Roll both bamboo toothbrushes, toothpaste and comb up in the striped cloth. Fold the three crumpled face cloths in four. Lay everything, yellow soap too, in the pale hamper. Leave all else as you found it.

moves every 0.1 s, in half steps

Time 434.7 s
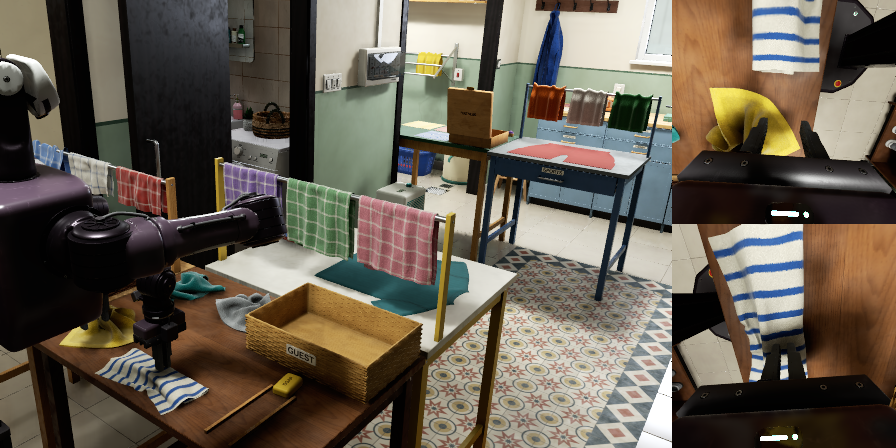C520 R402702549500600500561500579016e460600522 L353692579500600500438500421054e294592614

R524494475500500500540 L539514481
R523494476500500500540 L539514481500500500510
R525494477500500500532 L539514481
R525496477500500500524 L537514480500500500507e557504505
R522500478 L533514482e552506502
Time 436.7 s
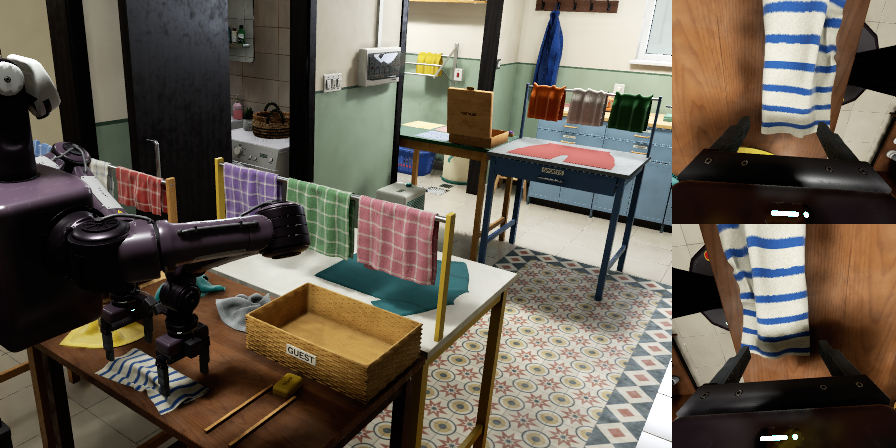C520 R417703536500600500561500579098e472597503 L376703569500600500438500421097e330599616

hold
R498500499
R500504500 L498504499
R501508498 L497508501
R499510497 L497510501
R499510497 L498510499
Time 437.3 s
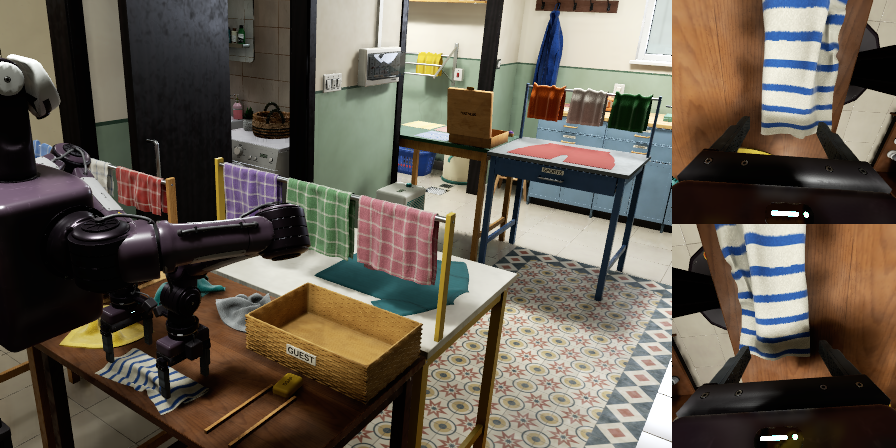C520 R417705536500600500561500579098e472598503 L375705570499600500438500421097e330600616

R499510497 L498510499
R499512497 L497510501
R499512497 L497510501
R498510499 L498510499
R498508499 L498510499
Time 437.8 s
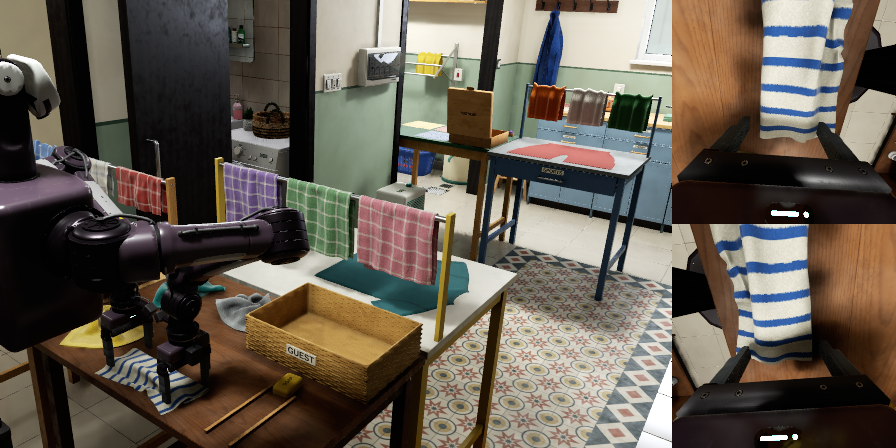C520 R417708536500600500561500579098e472600504 L375708570499600500438500421097e330602616

R498510499 L498510499
R498510499 L499510497
R498508499 L499508497
hold
hold
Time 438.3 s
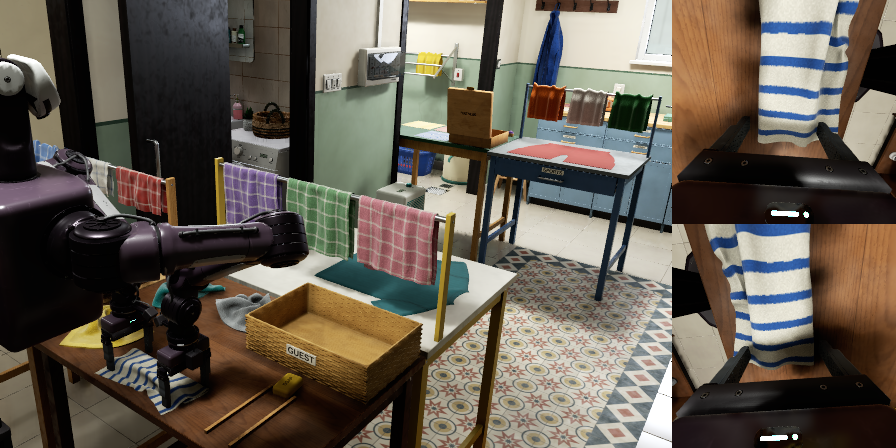C520 R417710536500600500561500579098e471602504 L375710570500600500438500421097e331604615

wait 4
R498498499
hold
hold
hold
R498500499
L498500499
R499502497
R499502497500500500492 L498500499500500500492
hold
